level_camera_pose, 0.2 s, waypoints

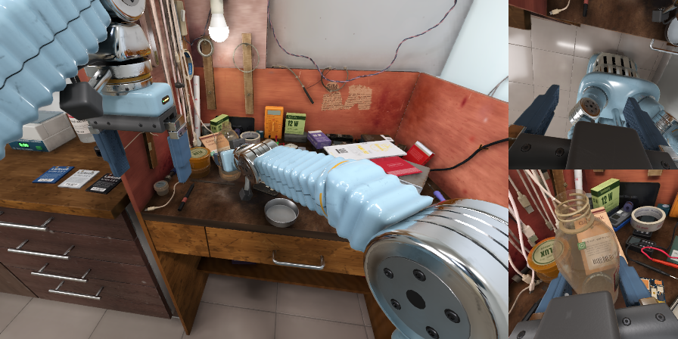R -73 335 558, -39 43 81, 90 0 44, 63. L -158 195 286, 0 100 0, 99 0 -14, 94. Camera 408, 0 57 82, 100 0 0
R482584390461543581590500544063 L461549321500600500599500486094

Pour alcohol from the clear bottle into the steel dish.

R482584390461543582590500543058
